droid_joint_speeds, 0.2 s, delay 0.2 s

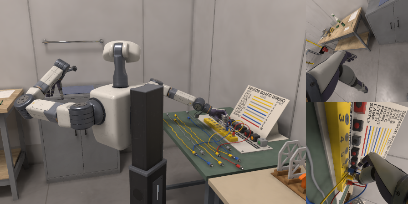R joints 81 58 117 101 -66 -9 -84, -233 -678 73, -77 30 -56, -37 -93 0, 1, tips 15 36 124, 16 59 125, 7 44 70, -10 41 61, -21 39 56. L joints 87 11 -61 89 49 -104 62, 600 -8 279, 0 0 -100, -100 0 0, 96, tips 15 12 123, 21 -106 124, 4 -106 125, -13 -107 122, -28 -104 102. Torso joints 681. Base. Camera -800 889 710, 57 -77 -29, -80 -60 0

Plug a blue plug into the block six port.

[1.29, 0.05, -0.64, 0.03, -0.63, 0.53, 0.18, 0.89, -0.001, 0.005, 0.001, 0.002, -0.006, 0.001, 0.000, -0.003, 0.008, 0.000, -0.001, 0.005, 0.000, 0.000, 0.000, 0.00, 0.00, 0.00, 0.01, 0.00, 0.00, 0.00, 0.00, 0.000, 0.000, 0.000, 0.000, 0.000, 0.000, 0.000, 0.000, 0.000, 0.000, 0.000, 0.000, 0.000, 0.000, 0.000, 0.000, 0.000, 0.000, 0.00]
